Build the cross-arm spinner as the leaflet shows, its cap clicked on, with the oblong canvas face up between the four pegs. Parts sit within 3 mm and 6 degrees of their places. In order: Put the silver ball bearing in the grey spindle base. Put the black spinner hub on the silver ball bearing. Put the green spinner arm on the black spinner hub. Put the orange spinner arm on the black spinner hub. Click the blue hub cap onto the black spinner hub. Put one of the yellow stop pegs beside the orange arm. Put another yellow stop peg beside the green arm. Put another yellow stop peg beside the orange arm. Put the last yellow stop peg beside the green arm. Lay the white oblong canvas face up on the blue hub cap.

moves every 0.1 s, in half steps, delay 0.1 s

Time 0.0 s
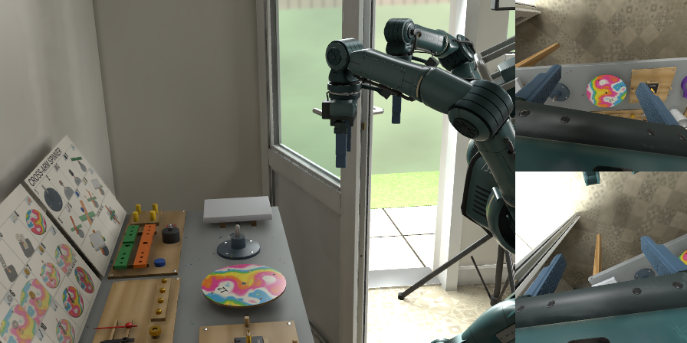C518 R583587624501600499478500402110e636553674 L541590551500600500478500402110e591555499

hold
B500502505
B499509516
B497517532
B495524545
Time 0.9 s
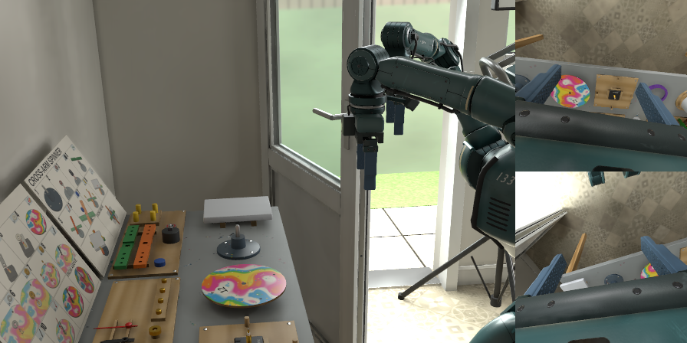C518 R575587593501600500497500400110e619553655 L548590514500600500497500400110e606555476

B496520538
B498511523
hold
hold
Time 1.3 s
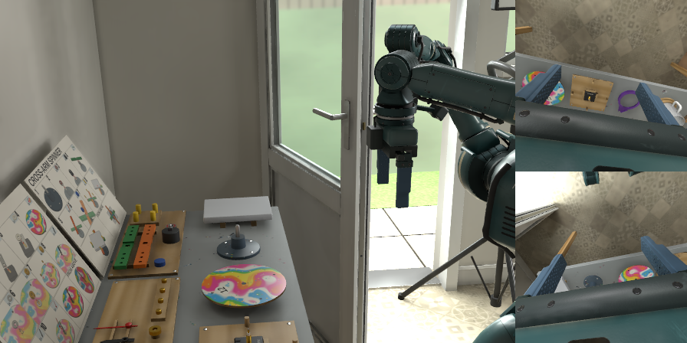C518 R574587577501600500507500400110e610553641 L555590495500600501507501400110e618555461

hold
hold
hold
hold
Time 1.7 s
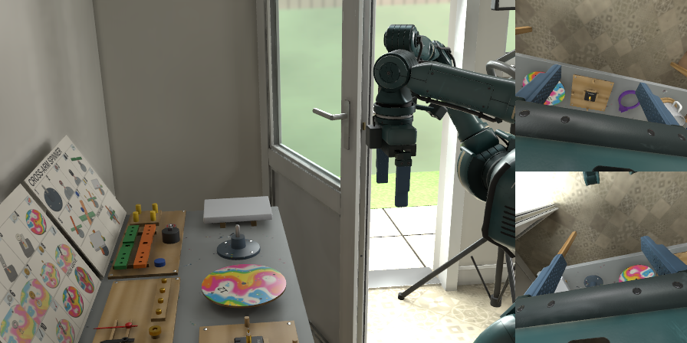C518 R574587578501600500507500400110e610553641 L555590496500600500507500400110e618555461

hold
R500496500 L500496500
R500488500e500488500 L500488500e500488500
R500476500e500474500 L500476500e500474500
R500466500e500462500 L500466500e500462498
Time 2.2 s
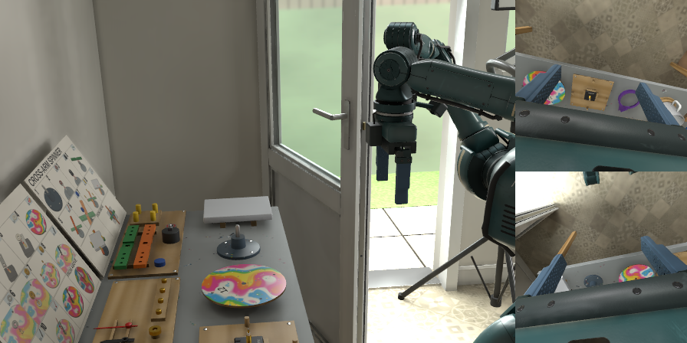C518 R574584578501600500507500400110e610550641 L555587496500600500507500400110e618552461

R500458500e500458500 L500458500e500458500
R500448500e500456498 L500450500e500456502
R500446500e501456496 L500446500e499456504
R500454500e500458498 L500452500e500458502
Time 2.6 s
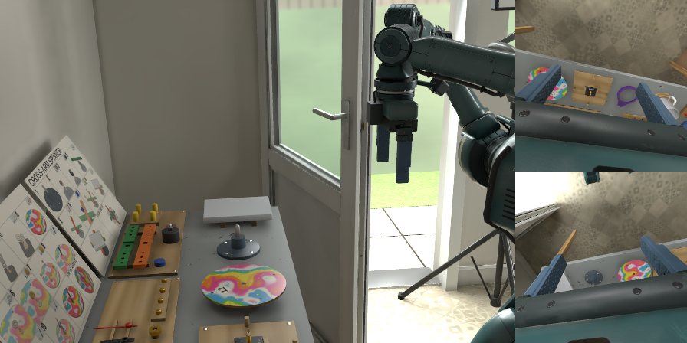C518 R574575578501600500507499400110e610543641 L555577496500600500507500400110e618545462

R500460500e500460500 L500458500e500460500
R500464500e500462502 L500464500e500460498
R500460500e500460500 L500462500e500460498
R500458500e500458500 L500458500e500460500
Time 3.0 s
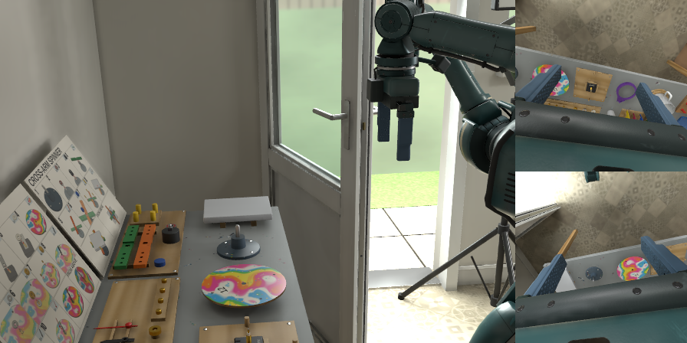C518 R574566578501600500507500400110e610534641 L555568496500600500507500400110e618536462

R500460500e500458500 L500460500e500458500
R500460500e500458500 L500460500e500458500
R500460500e500460500 L500458500e500458500
R500458500e500460500 L500458500e500460500
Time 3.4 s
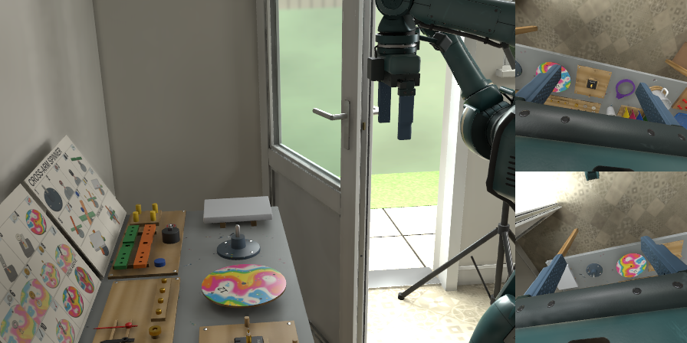C518 R574557578501600500507500400110e610525641 L555559496500600500507500400110e618527462

R500460500e500460500 L500460500e500460500
R500458500e500460500 L500460500e500460500
R500462500e500460500 L500462500e500460498
R500462500e500460500 L500462500e500460498
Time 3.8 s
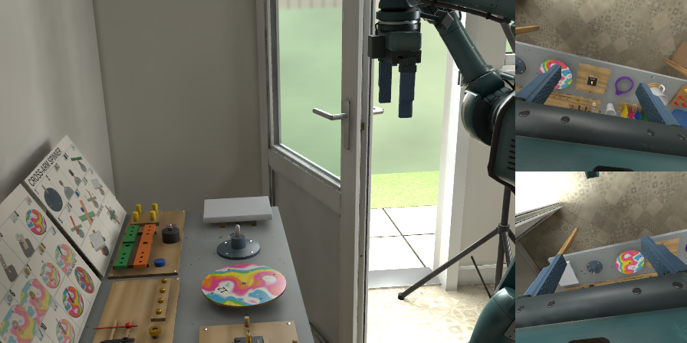C518 R574548578501600500507500400110e610516640 L555550496500600500507500400110e618518462

R500462500e500460500 L500460500e500460500
R500462500e500460502 L500462500e500460500
R500468500e499460504 L500468500e501460496
R500480500e499470504 L500480500e501470496
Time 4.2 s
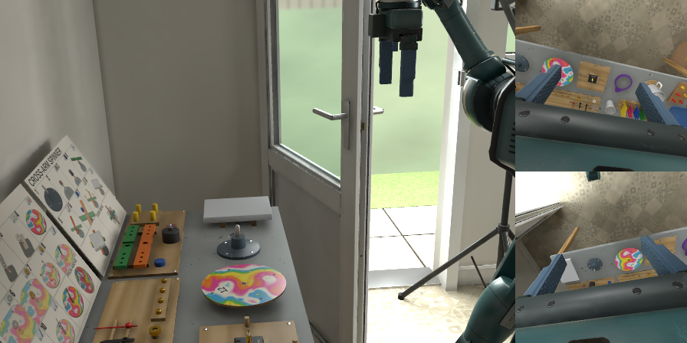C518 R574540578501600500507500400110e610507641 L555542496500600500507500400110e618509462

R500492500 L500492500
hold
hold
hold
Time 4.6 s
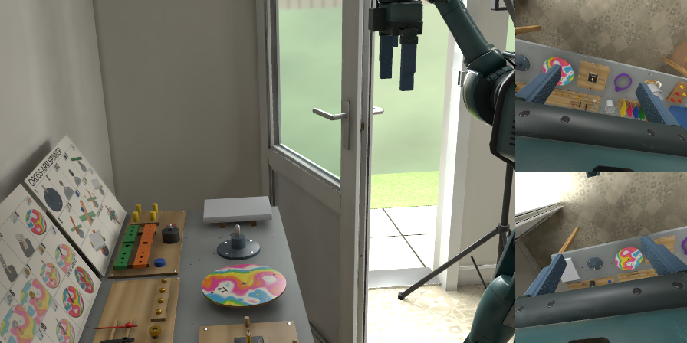C518 R574538578501600500507500400110e610504641 L555540496500600500507500400110e618505461

hold
R500500498
R501502492496502497500
R501508482490506496500
R503512470485510493500
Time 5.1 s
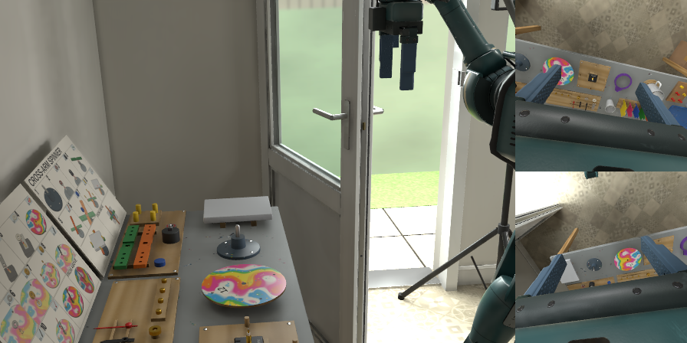C518 R574538577502600498506497400110e610504641 L555540496500600500507500400110e618505461

R505514460479514490500
R508514453474518485500
R510512443469522481500
R513510435466526476500
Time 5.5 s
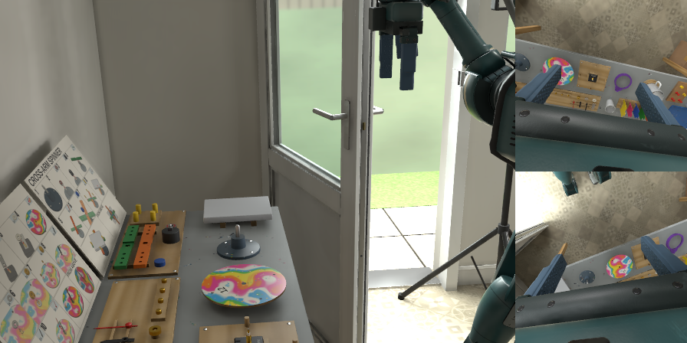C518 R576542567510598481493481402110e607506642 L555540496500600500507500400110e618505461

R516504428463532469500e471526513
R517496424460538463500e467530515
R515488421459542455500e469532515
R513478421459546444500e469534513
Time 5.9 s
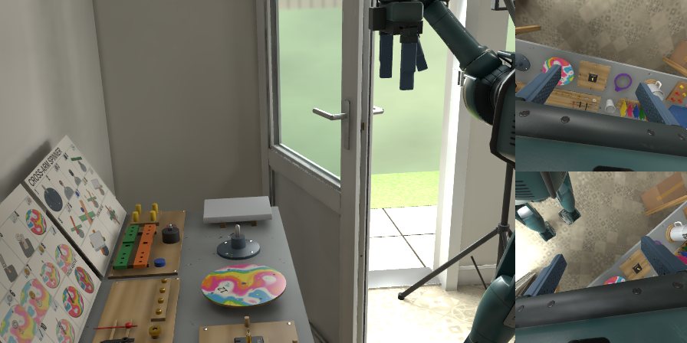C518 R579542551523584451461461416110e601511644 L555540496500600500507500400110e618505461

R509466424460550436500e469538515
R500456429460552426500e469542517
R486448437462554414500e469546517
R470444448465554405500e471548517 L500500500
